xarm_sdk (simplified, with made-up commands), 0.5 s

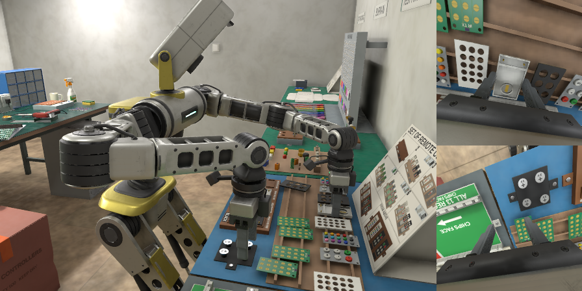R 369 -304 883, 0 0 -100, 1 100 0, 62. L 545 31 827, 0 0 -100, -7 100 0, 55. Base. Camera 518 -908 1300, -32 90 -30, 94 33 -1
right.set_servo_cartesian([368.9, -303.8, 883.3, -180.0, -0.2, 179.5])
right.set_gripper_position(481)
left.set_servo_cartesian([544.5, 31.1, 827.4, 180.0, -0.2, -176.3])
left.set_gripper_position(427)
base.move(0.0, 0.0, 0.0)

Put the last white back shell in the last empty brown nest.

right.set_servo_cartesian([368.8, -304.0, 883.1, -180.0, -0.2, 179.5])
left.set_servo_cartesian([534.3, 36.2, 850.9, 180.4, 0.1, -183.5])
left.set_gripper_position(411)
base.move(0.1, 0.0, 0.0)
